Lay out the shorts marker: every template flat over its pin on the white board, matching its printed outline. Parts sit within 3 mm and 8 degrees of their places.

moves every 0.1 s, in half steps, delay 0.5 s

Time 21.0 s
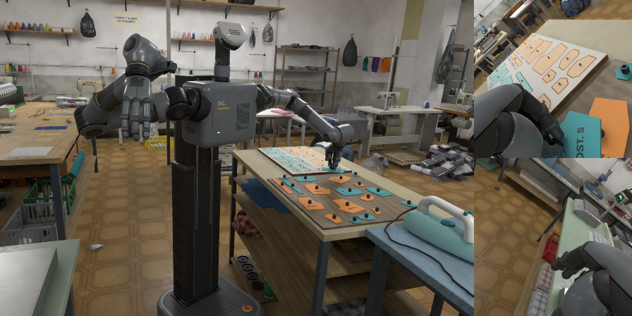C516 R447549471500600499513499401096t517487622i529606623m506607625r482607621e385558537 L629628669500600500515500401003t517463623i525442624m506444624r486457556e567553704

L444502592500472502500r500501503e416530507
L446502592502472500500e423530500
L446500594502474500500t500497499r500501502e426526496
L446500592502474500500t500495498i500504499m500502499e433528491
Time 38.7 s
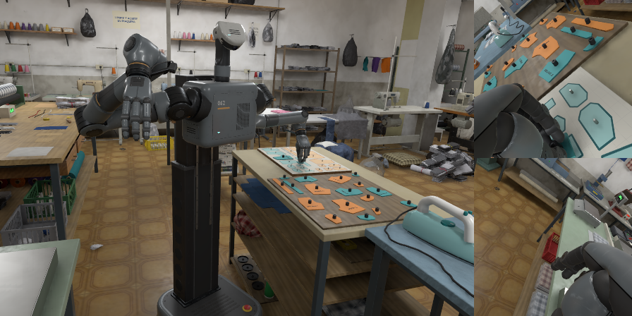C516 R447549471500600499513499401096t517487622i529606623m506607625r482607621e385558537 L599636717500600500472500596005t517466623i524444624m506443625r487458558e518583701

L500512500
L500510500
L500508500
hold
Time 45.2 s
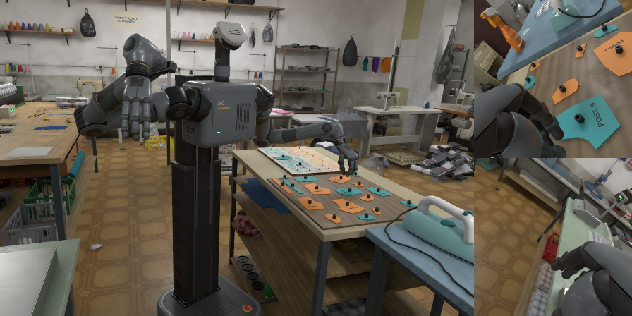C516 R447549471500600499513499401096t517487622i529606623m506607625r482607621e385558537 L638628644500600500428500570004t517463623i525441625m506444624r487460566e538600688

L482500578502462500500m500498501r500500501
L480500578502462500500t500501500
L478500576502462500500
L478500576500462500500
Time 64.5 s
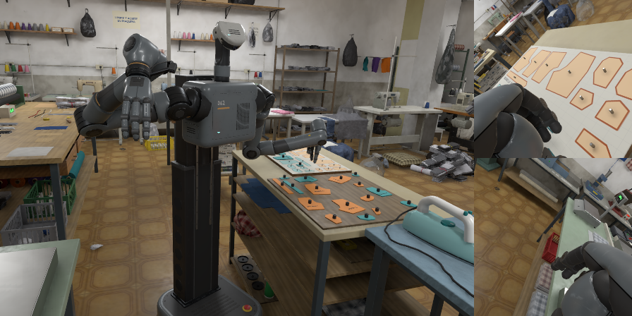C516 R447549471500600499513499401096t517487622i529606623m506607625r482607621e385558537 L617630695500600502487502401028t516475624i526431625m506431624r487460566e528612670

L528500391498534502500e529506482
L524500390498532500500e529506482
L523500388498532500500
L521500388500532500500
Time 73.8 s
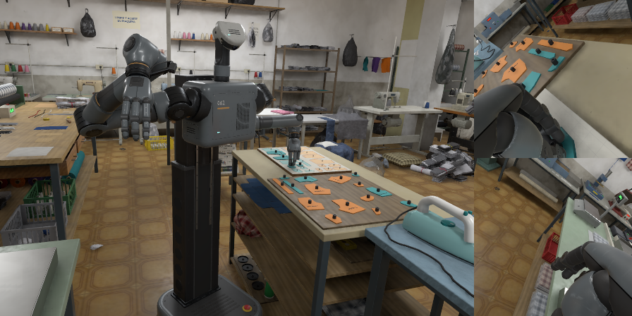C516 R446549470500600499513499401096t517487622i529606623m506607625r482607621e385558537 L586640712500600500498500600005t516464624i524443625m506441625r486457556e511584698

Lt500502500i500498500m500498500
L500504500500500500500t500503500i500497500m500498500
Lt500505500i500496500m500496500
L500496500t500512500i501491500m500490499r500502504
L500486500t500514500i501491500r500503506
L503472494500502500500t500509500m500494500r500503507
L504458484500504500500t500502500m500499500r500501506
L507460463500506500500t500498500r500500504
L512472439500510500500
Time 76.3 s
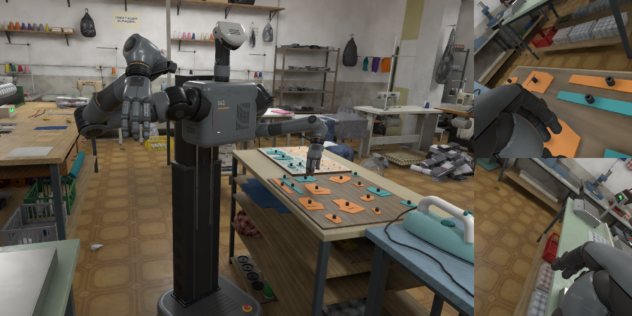C516 R447549471500600499513499401096t517487622i529606623m506607625r482607621e385558537 L599631639500600501528499596027t517475624i525432625m506431624r487460567e528594694

L508500388500512498500e574526445
L506498388500512500500
L504498388498512500500
L504500390498512500500
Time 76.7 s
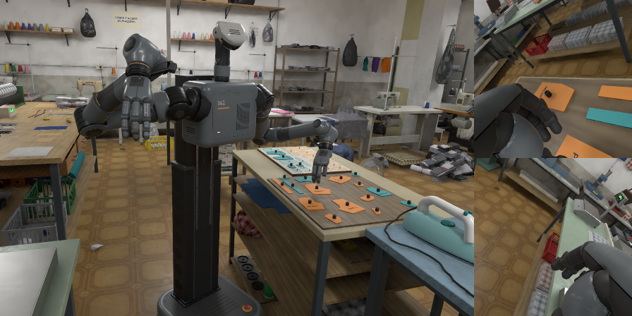C516 R447549471500600499513499401096t517487622i529606623m506607625r482607621e385558537 L601631615500600500537500593027t517475624i525432625m506431624r487460567e544599688

L502500389498512500500
L502500387498512500500
L502502393498512500500
L500508403498512500500
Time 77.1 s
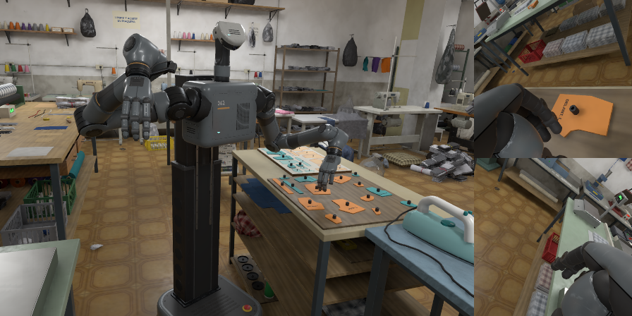C516 R447549471500600499513499401096t517487622i529606623m506607625r482607621e385558537 L603631591500600501545499589027t517475624i525432625m506431624r487460567e561604675

L498518423498512500500e521504432
L497528443498512500500
L498530466498510500500
L498524482
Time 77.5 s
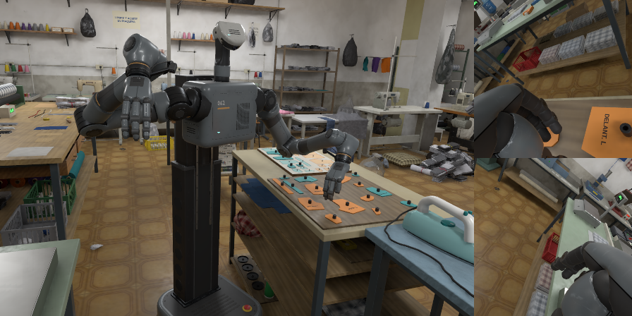C516 R447549471500600499513499401096t517487622i529606623m506607625r482607621e385558537 L603631567500600501553500585027t517475624i525432625m506431624r487460567e574605658

L499514492498502498500
hold
L500500500500500500500
hold
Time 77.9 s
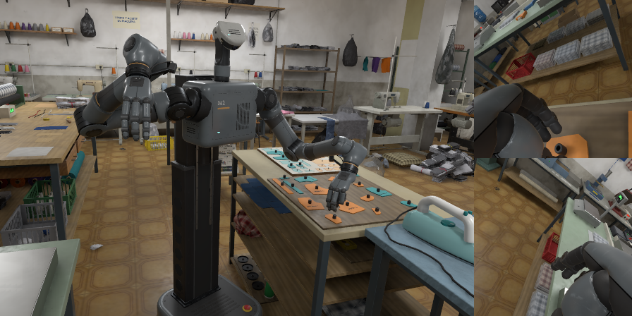C516 R447549470500600499513499401096t517487622i529606623m506607625r482607621e385558537 L603636554500600501560500580027t517475624i525432625m506431624r487460567e578605646

Lt500499500i500501500
L500506500t500495500i500505500m500505500
L500516500
L500520498t500495500i500505500
L502516498t500496500i500505500m500505500
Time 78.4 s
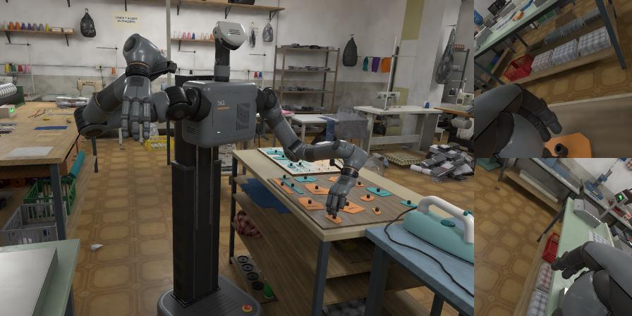C516 R447549471500600499513499401096t517487622i529606623m506607625r482607621e385558537 L603638553500600500561500579027t517475624i525432625m506431624r487460567e578605645

L502510500t500496500i500505500
Lt500496500i500505500m500505500
Lt500496500i499505500m500505500
Lt500496500i499505500m500505500
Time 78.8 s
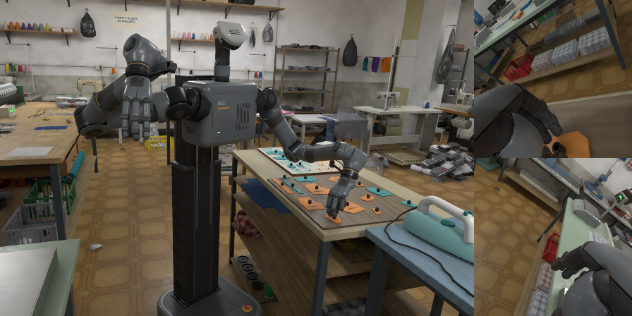C516 R447549471500600499513499401096t517487622i529606623m506607625r482607621e385558537 L603641552500600500561500579018t517471624i525436625m506436624r487460567e577605645

Lt500496500i499506500m500505500
Lt500498499i500501499m500501499
L500500500t501494498i500502499m500502499r500500499
Lt501490497i500503498m500503498r500500497
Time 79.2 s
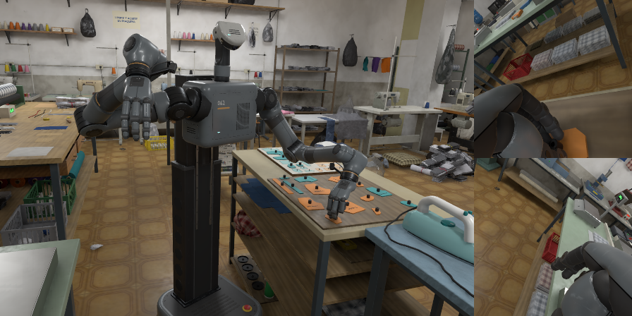C516 R447549471500600499513499401096t517487622i529606623m506607625r482607621e385558537 L603642552500600500561500580008t517466624i524442625m506441625r487460567e577606645

L500492500t501489497i500505498m500504498
L500480500i500506498m500505498r500500497
L501466504500498500500m500506498r500500497
L504456513500494500500r500500497
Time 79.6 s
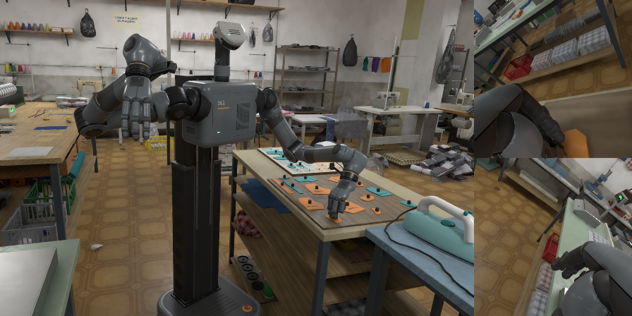C516 R447549471500600499513499401096t517487622i529606623m506607625r482607621e385558537 L603642552500600500561500579006t517466624i524444625m506443625r487460566e577606645

L510454530500488500500r500500497
L516462550500482500500
L523474574500478500500t501490497r500499497
L529482590500478502500e469502567
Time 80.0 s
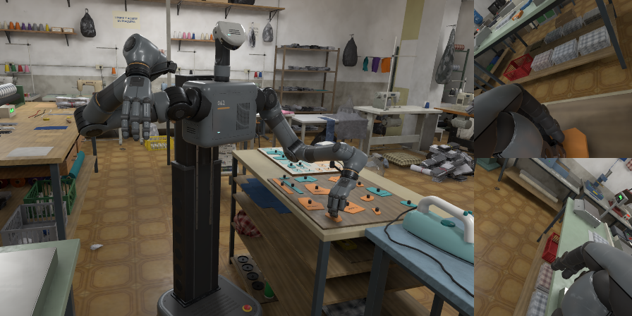C516 R447549470500600499513499401096t517487622i529606623m506607625r482607621e385558537 L603638553500600500560500580004t517464623i524445625m506443625r487460563e578605645

L533490601500478502500
L533498603502476500500r500499498
L533500603502476500500
L533502603500478500500
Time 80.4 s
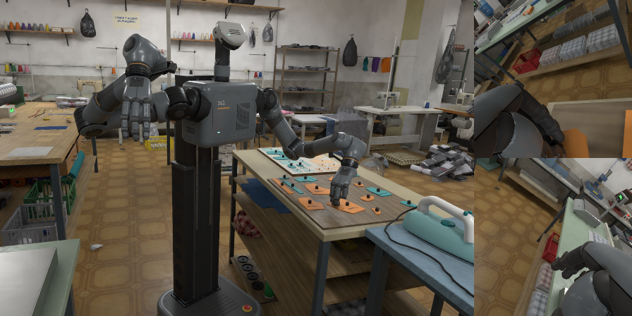C516 R447549470500600500513500401096t517487622i529606623m506607625r482607621e385558537 L607630563501600500550500587003t517464623i524445625m506443625r487460560e576604654

L533502603500478500500
L533500603502476500500e456494543
L533500603502476500500
L533502603502478500500
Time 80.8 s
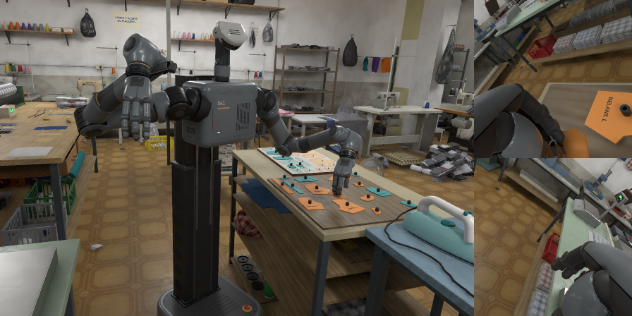C516 R447549471500600499513499401096t517487622i529606623m506607625r482607621e385558537 L614628585500600500534500594003t517464623i524445625m506444625r487458557e567604669

L533502603502478500500
L533500603500476500500
L535500603500476500500
L533502601502478500500
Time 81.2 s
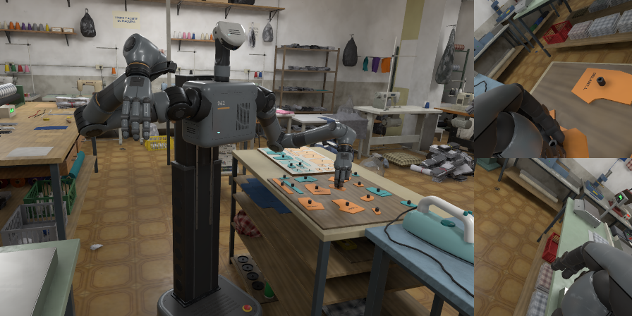C516 R447549471500600499513499401096t517487622i529606623m506607625r482607621e385558537 L621628607500600499517500599003t517464623i524445625m506444625r487458557e557602679

L533502603502478500500
L533500603502476500500
L533500603502476500500
L533502603500478500500
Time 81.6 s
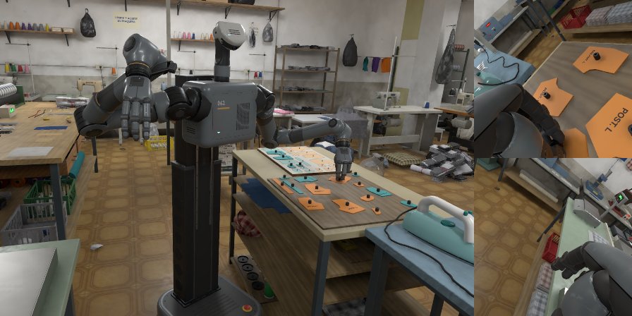C516 R447549471500600499513499401096t517487622i529606623m506607625r482607621e385558537 L628628630500600499500501600003t517464623i524445625m506444625r487458557e551600686

L533500601500478500500
L533500603502476500500
L533500603502476500500
L533500603502476500500
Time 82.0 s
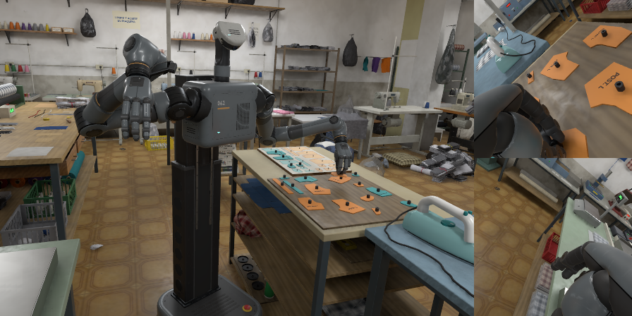C516 R447549471500600499513499401096t517487622i529606623m506607625r482607621e385558537 L635629652500600500483500598003t517464623i524445625m506444625r487458557e548597689

L533500601500478498500
L533500601500478498500
L532504597502476500500
L529506588502476500500
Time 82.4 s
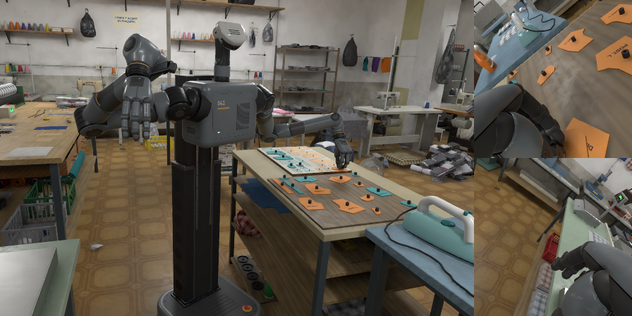C516 R447549471500600499513499401096t517487622i529606623m506607625r482607621e385558537 L642629674500600500466500594003t517464623i524445625m506444625r487458557e550594692

L523516570502476500500
L517526553502478498500
L510530534502482498500
L506524517502488500500
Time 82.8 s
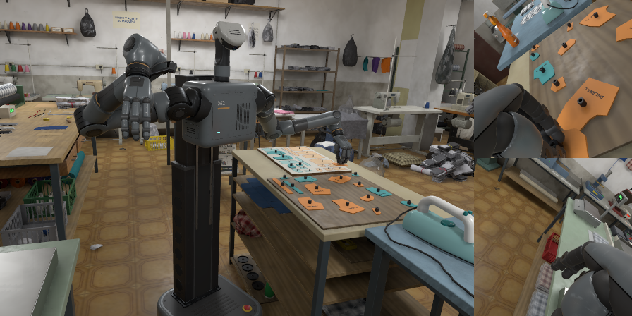C516 R447549471500600499513499401096t517487622i529606623m506607625r482607621e385558537 L649629696500600499450500587003t517464623i524445625m506444625r487458557e556589694

L503516506502494500500
hold
hold
hold
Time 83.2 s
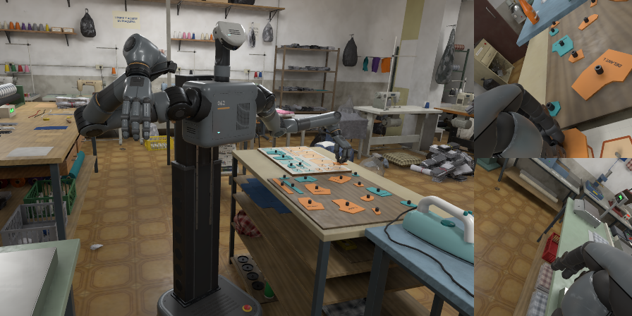C516 R447549471500600499513499401096t517487622i529606623m506607625r482607621e385558537 L653634709500600500436500577003t517464623i524445625m506444625r487458557e559587694

hold
L500502500
L501504496500498500500
L501508496
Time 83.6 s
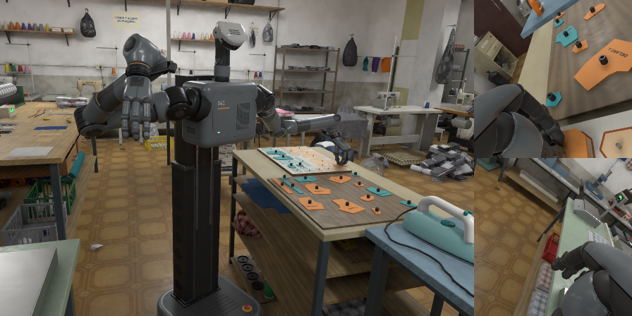C516 R447549471500600499513499401096t517487622i529606623m506607625r482607621e385558537 L653636709500600500435500576003t517464623i524445625m506444625r487458557e560587693

L500510498
L500512500
L500512500
L500512500
L500512500
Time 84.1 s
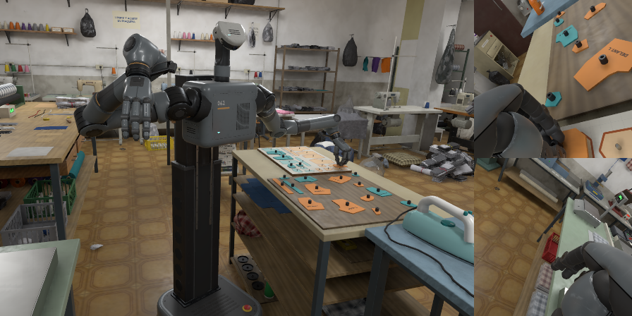C516 R447549471500600499513499401096t517487622i529606623m506607625r482607621e385558537 L653637709500600500434500576003t517464623i524445625m506444625r487458557e559588693

hold
hold
hold
L500504500t501492498i500504499m500504498r500499500
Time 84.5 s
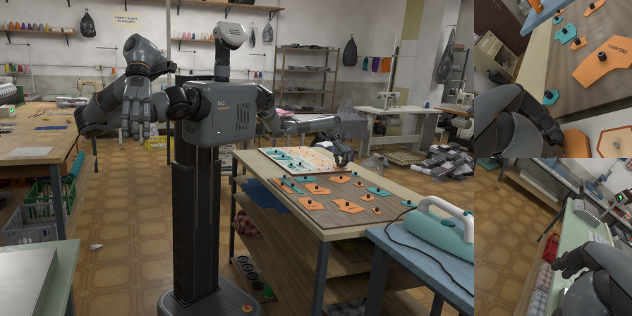C516 R447549471500600499513499401096t517487622i529606623m506607625r482607621e385558537 L653639709500600500435500576003t517464623i524445625m506444625r487458557e560588693

Lt500497499i500501499m500502499
Lt500501500i500499500m500499500r500501500
Lt500501500i500499500m500499500r500501500
Lt500502500i500498500m500498500
L500502500t500503500i500497500m500498500
L500494500t500506500i501493500m500494500r500500501
L500482500t500512500i501488500m500488500r500501505
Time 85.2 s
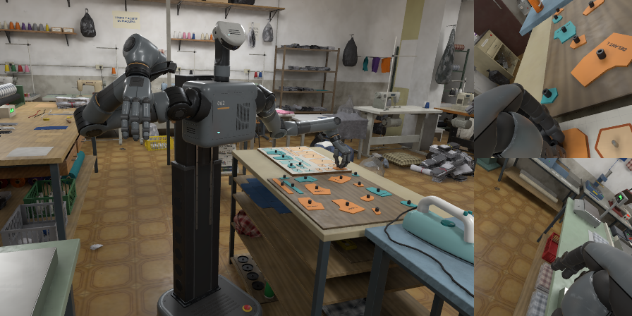C516 R446549470500600499513499401096t517487622i529606623m506607625r482607621e385558537 L653640709500600501434500576005t517465623i524444625m506443625r487458557e560589692

L505466493498502500500t500509500i501490500m500490500r500502506
L510458483500506500500t500504500m500495500r500502506
L525460463500510500500i500498500r500500505
L538472442500512500500r500499504
L545492429500512500500r500499503
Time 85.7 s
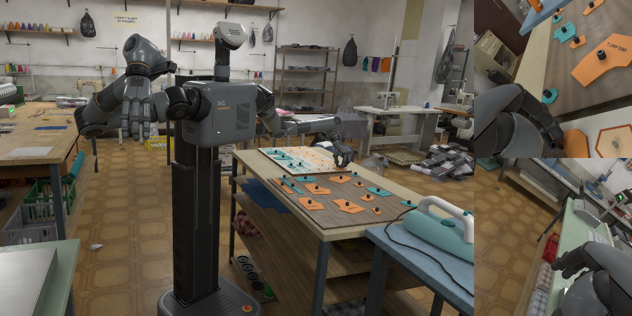C516 R447549471500600499513499401096t517487622i529606623m506607625r482607621e385558537 L653638709500600501435500576018t517471623i525437625m506437625r487459558e560588693

L547508429500514500500
L538522442500514500500
L528528457500512500500
L515528474498510500500
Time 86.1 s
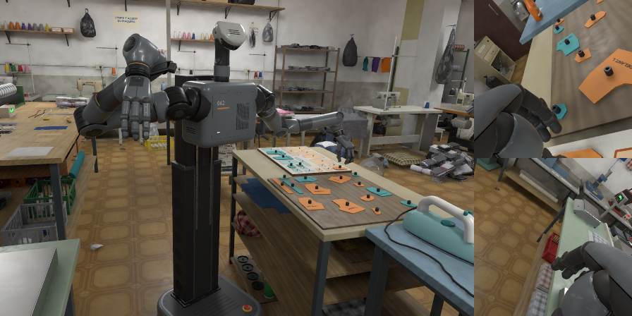C516 R446549471500600499513499401096t517487622i529606623m506607625r482607621e385558537 L658631701500600500439500580028t517475623i526431625m506431625r487460565e564586692

L508520487
L503512494500502498500
hold
hold
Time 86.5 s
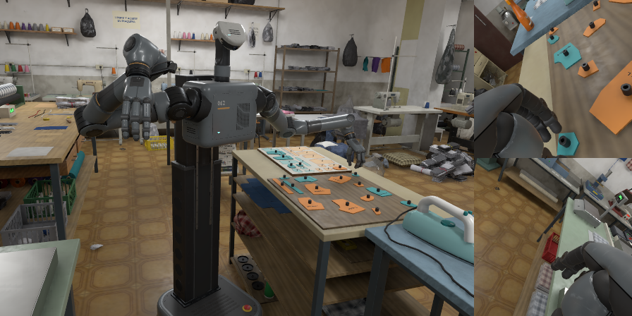C516 R447549470500600499513499401096t517487622i529606623m506607625r482607621e385558537 L666634689499600500448499585027t517475623i526431625m506431625r487459566e572586687

hold
L500508500t500495500i500505500m500505500
L500518498
L500520498m500505500
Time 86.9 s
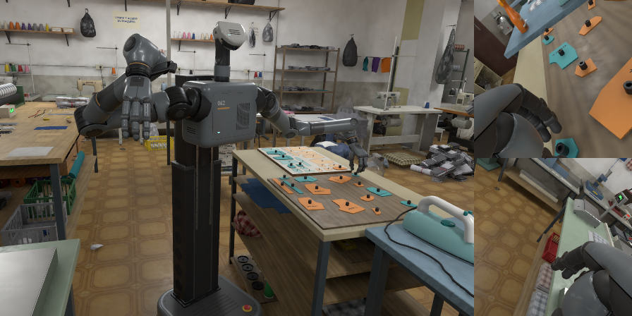C516 R447549471500600499513499401096t517487622i529606623m506607625r482607621e385558537 L668637687500600500450500587027t517475623i526431625m506431625r487459566e574586685

L502516500t500496500i500505500m500505500
Lt500496500i500505500m500505500
L500502500t500496500i500505500m500505500
Lt500496500i500505500m500506500
Lt500496500i500505500m500506500
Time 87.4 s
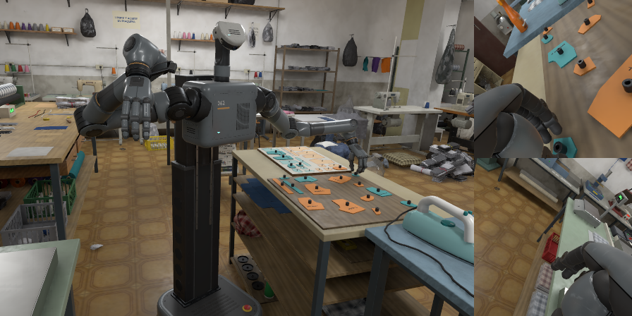C516 R447549471500600499513499401096t517487622i529606623m506607625r482607621e385558537 L668640687500600500450500587019t517471623i525435625m506436625r487459566e574587684

Lt500496500i499505500m500506500
Lt500499499i500501499m500501499
Lt501494498i500502499m500502498r500500499
L498500500t501490496i500504498m500503497r500500497
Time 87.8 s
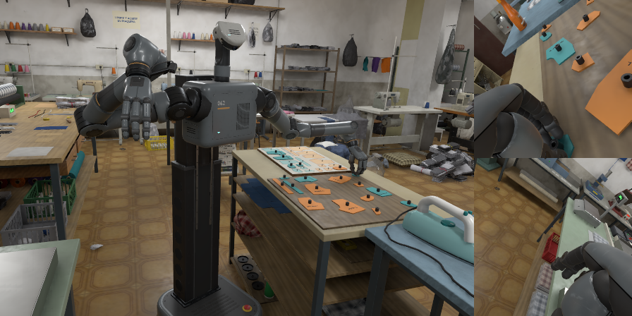C516 R447549471500600499513499401096t517487622i529606623m506607625r482607621e385558537 L668641687500600500450500586010t517467623i525440625m506441625r487459566e574587684

L500488500t501489497m500504498
L498476500i500505498m500504498r500500497
L494462503i500506498r500500497
L485454506500498500500
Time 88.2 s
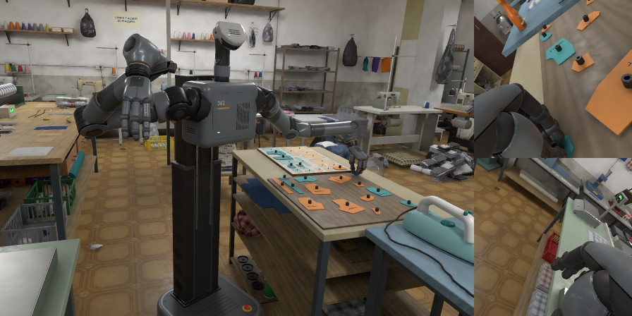C516 R447549471500600499513499401096t517487622i529606623m506607625r482607621e385558537 L668641687500600500450500586006t517466624i524443625m506445625r487459566e574587684

L466456512500494500500r500500497
L445466517500492500500
L422480524500492502500r500500497
L408490528500492502500
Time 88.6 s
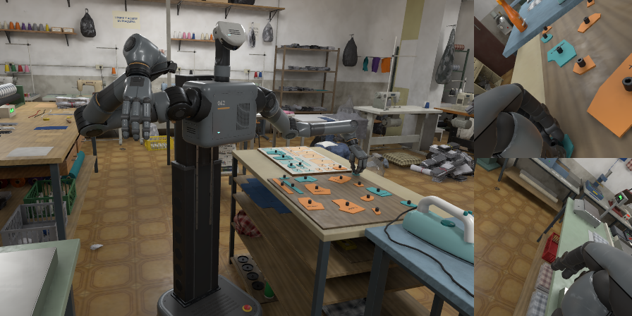C516 R447549471500600499513499401096t517487622i529606623m506607625r482607621e385558537 L667638686500600500450500587003t517464623i524443625m506445624r487459563e573587685

L401496530498492500500
L399500529498492500500r500499498
L399502529500492502500
L399500529500492502500
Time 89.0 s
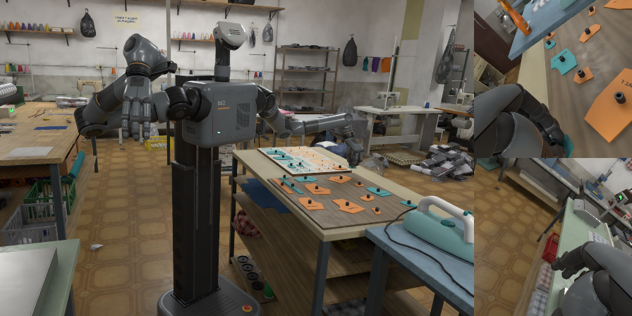C516 R447549471500600499513499401096t517487622i529606623m506607625r482607621e385558537 L656629690500600501446500584003t517464623i524443625m506445624r487459560e560590691

L399500529498492502500r500498499
L401502530498492502500
L410504529500492502500
L420508526500492500500
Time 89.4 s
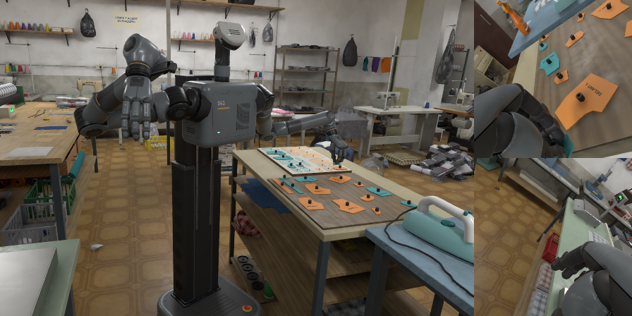C516 R447549471500600499513499401096t517487622i529606623m506607625r482607621e385558537 L637629696501600500441500581003t517464623i524443625m506445624r487459557e538594694

L437520518500492500500
L456530512500492502500
L473530507500494502500
L485524504500496502500
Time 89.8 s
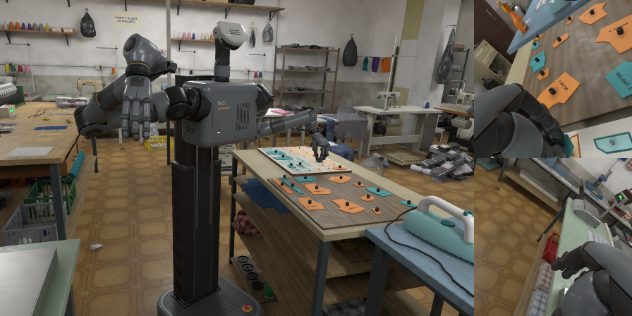C516 R447549471500600499513499401096t517487622i529606623m506607625r482607621e385558537 L616629702501600500436500577003t517464623i524443625m506445624r486457556e519595692

hold
L500504502
hold
hold
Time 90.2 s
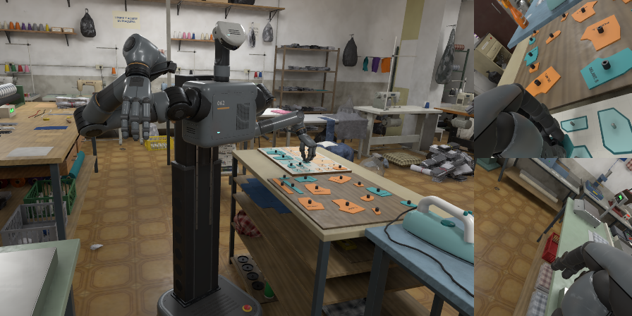C516 R446549471500600499513499401096t517487622i529606623m506607625r482607621e385558537 L603633706500600500431500573003t517464623i524443625m506445624r486457556e509595688

L500500498
L500502498500504500500
L502506500500508500500
L502508500
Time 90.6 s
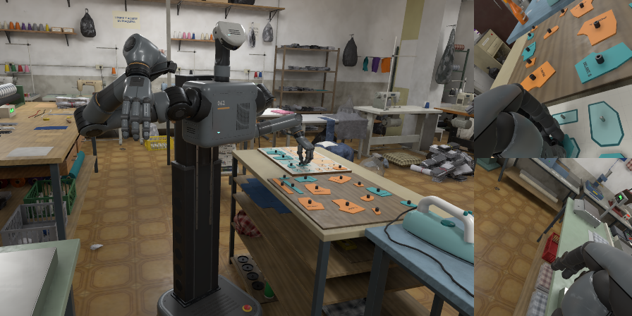C516 R447549471500600499513499401096t517487622i529606623m506607625r482607621e385558537 L602636706500600500431500572003t517464623i524443625m506445624r486457556e509595687

L500512500
L500512500
L500512500
L500512500
L500510500
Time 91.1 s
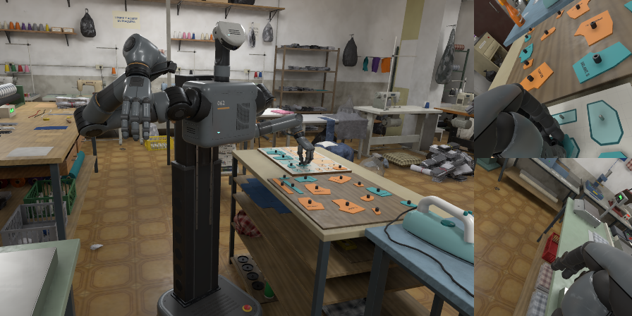C516 R447549471500600499513499401096t517487622i529606623m506607625r482607621e385558537 L603637706500600500433500575003t517464623i524443625m506445624r486457556e510595688

L500506500
hold
hold
L500502500t500494498i500504499m500502499
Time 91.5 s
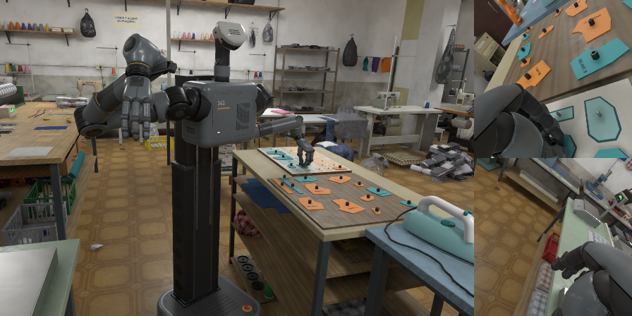C516 R447549471500600499513499401096t517487622i529606623m506607625r482607621e385558537 L603639706500600500433500575003t517464623i524443625m506445624r486457556e510596687

Lt500498500i500501500m500501500
L500504500t500501500i500499500m500499500
Lt500501500i500498500m500499500
L500504500t500502500i500498500m500498500
L500502500t500503500i500497500m500497500
L500494500t500508500i501492500m500491500r500501502
L500482498t500512500i501488500m500486500r500501505
L505466493500504498500t500509500i501491500m500489500r500501505
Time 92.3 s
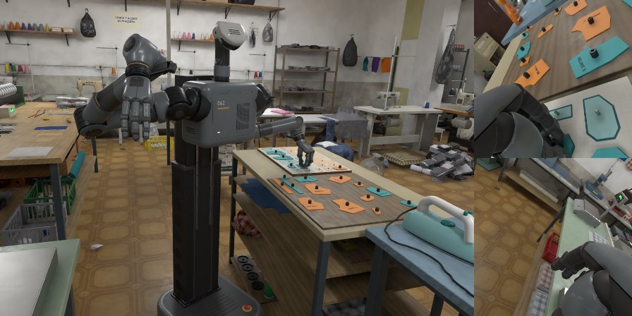C516 R446549470500600499513499401096t517487622i529606623m506607625r482607621e385558537 L603640706500600500433500574006t517465623i524442625m506444624r486457556e510596687

L510456481500508500500t500504500i500496500m500495500r500501505
L521462460500512500500r500501505
L534472438500518500500m500501500r500501504
L545486419500520500500r500501504e538514499
L551496406500520500500
